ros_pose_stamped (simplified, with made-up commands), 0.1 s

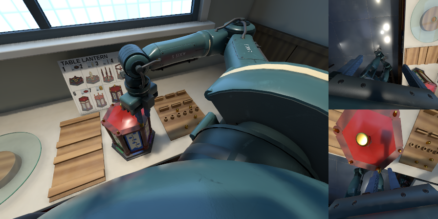R 329 -234 1010, 1 0 -100, 5 -100 0, 26. L 299 332 1200, -1 0 -100, 70 -71 0, 110. Base. Head -49 48. Camera 81 -60 1372, 44 -51 -74, -76 -66 0
right_pose: {position: {x: 0.3289, y: -0.2344, z: 1.0103}, orientation: {x: -1.000, y: -0.026, z: -0.003, w: 0.000}}
right_gripper: {position: 0.0255}
left_pose: {position: {x: 0.2993, y: 0.3318, z: 1.1997}, orientation: {x: 0.925, y: 0.379, z: -0.004, w: 0.000}}
left_gripper: {position: 0.1100}
base: {forward: 0.0000, left: 0.0000, turn_left: 0.000}
head: {pan: -0.856, tilt: 0.832}

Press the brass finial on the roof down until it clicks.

right_pose: {position: {x: 0.3289, y: -0.2358, z: 1.0036}, orientation: {x: -1.000, y: -0.026, z: -0.003, w: 0.000}}
left_pose: {position: {x: 0.2994, y: 0.3319, z: 1.1997}, orientation: {x: 0.925, y: 0.379, z: -0.004, w: 0.000}}
base: {forward: -0.0001, left: 0.0001, turn_left: 0.000}
head: {pan: -0.855, tilt: 0.832}
